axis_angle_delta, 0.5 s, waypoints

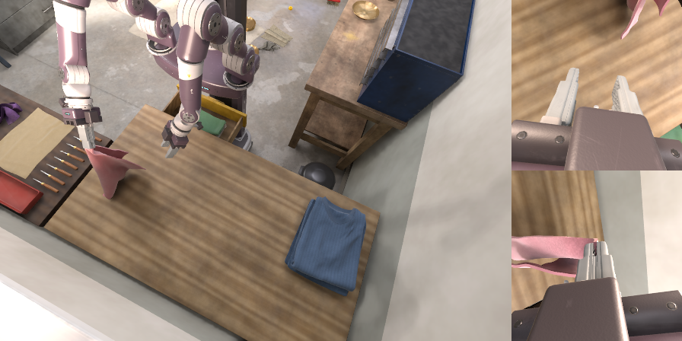R 597 -106 1146, 67 31 -67, 70 1 71, 3. L 466 86 1051, 45 -36 -82, -63 -78 0, 43. Base. Camera 705 518 1884, -35 -10 -93, -43 90 7

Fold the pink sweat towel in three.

right position: -4.4 2.1 7.2; rotation: 0.70 0.54 -0.46 15.6; gripper: 0.0
left position: 0.0 0.0 0.0; rotation: 0.71 0.53 0.47 0.5
base: 0.0 0.0 0.0
